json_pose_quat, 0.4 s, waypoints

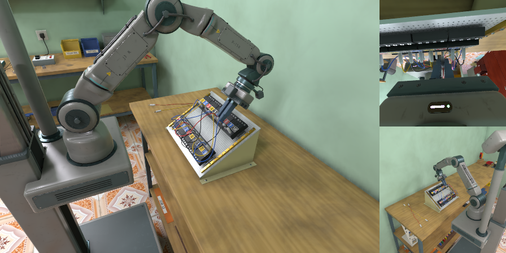R 504 -113 168, -60 0 -80, 2 -100 -1, 8. Base. Camera 124 -675 564, 35 76 -55, 91 -41 1
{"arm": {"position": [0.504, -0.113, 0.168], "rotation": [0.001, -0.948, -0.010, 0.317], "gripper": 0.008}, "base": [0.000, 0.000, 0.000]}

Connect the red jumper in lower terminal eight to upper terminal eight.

{"arm": {"position": [0.511, -0.113, 0.158], "gripper": 0.000}}
